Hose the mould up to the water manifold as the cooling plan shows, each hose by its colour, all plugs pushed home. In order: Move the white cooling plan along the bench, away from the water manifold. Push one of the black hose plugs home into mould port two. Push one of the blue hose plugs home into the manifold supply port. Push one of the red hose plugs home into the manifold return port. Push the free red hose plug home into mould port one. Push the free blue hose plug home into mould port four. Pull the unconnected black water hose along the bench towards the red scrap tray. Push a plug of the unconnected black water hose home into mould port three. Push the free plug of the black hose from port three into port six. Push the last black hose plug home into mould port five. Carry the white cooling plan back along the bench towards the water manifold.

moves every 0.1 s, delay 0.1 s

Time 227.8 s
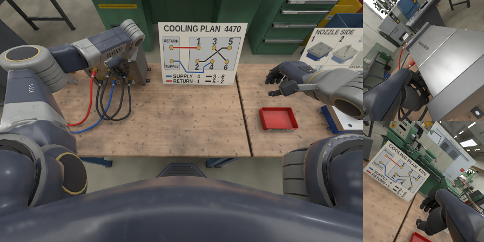C566 R575592320500598521501479598026t515526624i521567625m504568626r488568622l472570610e623542221 L429632373500600493599499489012t511468625i524441627m505441627r488448621l472449609e412564311 E500566

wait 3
Li496521492m500513494r500502499
Lt506473490i497515494m500508495r500498500l500496501
Lt504491496i498503497m499499497r500494500l499491501
Lt504503499i499495498m499493498r500489501l500485500
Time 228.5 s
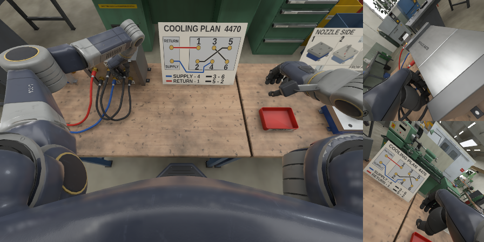C566 R575592320500598521501479598026t515526624i521567625m504568626r488568622l472570610e623542220 L429632373500600494599499489012t512468625i523440627m505441627r488448621l472448609e412564311 E500566

Lt504505500i499494499m499493499r500491500
Lt503506500i499495499r500491500l501493499
Lt501503500i499497500m500498500l501496500
Lt500501500i499500500
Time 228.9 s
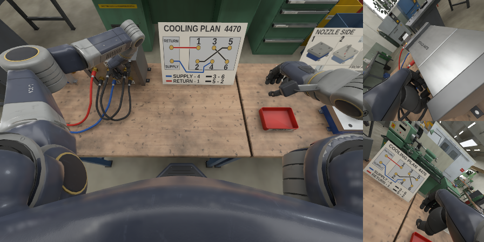C566 R575592320500598521501479598026t515526624i521567625m504568626r488568622l472570610e623542220 L429632373500600494599499488024t516472624i521434625m504433625r488436621l472433609e411564311 E500566

Ll500499500
hold
hold
L500500492502497500500
L500501485503494500500e493500496
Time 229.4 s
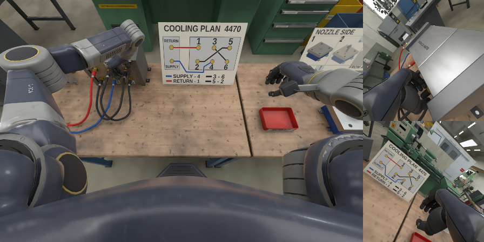C566 R575592320500598521501479598026t515526624i521567625m504568626r488568622l472570610e623542220 L429632373500600494599499488025t516473624i521434625m504433625r488433621l473431609e411564311 E500566

L500502482504493500500
L500502483504493500500
L500502489
hold
